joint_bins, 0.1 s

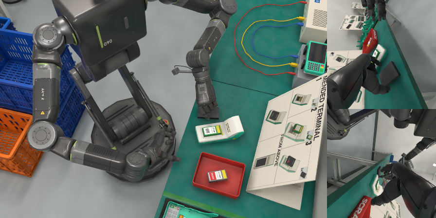R joints 64 37 -76 77 133 -65 -154, 482 -49 72, 37 73 -58, -89 46 1, 90, tips 15 -6 124, 24 100 125, 6 99 125, -10 40 66, -21 39 59. L joints 42 54 -65 126 24 -64 22, 421 177 35, 26 25 -93, -72 69 -1, 44, tips 15 -6 124, 15 -87 126, 6 -43 74, -10 -40 66, -22 -39 59. Torso joints 298. Base. Camera 896 -366 1140, -45 30 -84, 61 79 -4

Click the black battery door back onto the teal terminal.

128 128 128 128 128 128 128 242 128 128 128 128 128 128 128 128 128 128 128 128 128 128 128 126 128 127 126 126 130 128 101 128 126 128 128 130 128 128 128 127 128 128 128 128 128 128 128 128 128 128
